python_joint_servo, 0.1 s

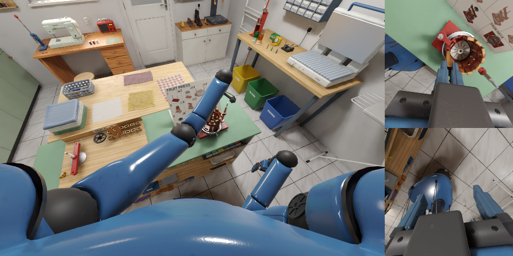R joints 40 -9 121 0 -112 -20, 300 -400 950, 0 0 -100, -34 -94 0, 94. L joints -34 56 55 -11 -110 84, 628 -101 1135, 10 15 -98, 81 -59 0, 9. Torso joints 790. Base. Camera 102 1 1704, 56 1 -83, 1 -100 0
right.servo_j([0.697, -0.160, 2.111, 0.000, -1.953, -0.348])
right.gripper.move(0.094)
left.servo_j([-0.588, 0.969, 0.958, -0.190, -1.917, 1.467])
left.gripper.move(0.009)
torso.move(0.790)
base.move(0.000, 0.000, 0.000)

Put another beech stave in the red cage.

right.servo_j([0.698, -0.160, 2.111, 0.000, -1.953, -0.349])
left.servo_j([-0.586, 0.963, 0.961, -0.185, -1.911, 1.468])
left.gripper.move(0.000)
